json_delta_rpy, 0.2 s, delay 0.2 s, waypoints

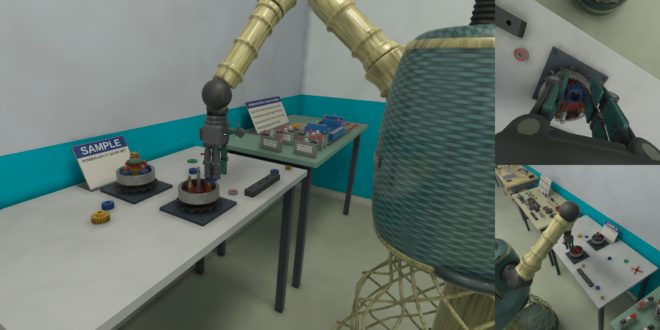R 631 -142 146, 1 1 -100, 17 99 1, 36. Base. Camera 385 744 483, 15 -93 -33, -98 -17 3

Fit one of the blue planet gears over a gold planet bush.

{"arm": {"position": {"x": 8.2, "y": -2.4, "z": -4.6}, "rotation": {"roll": -0.5, "pitch": 0.0, "yaw": 0.0}, "grip": 0.00}}
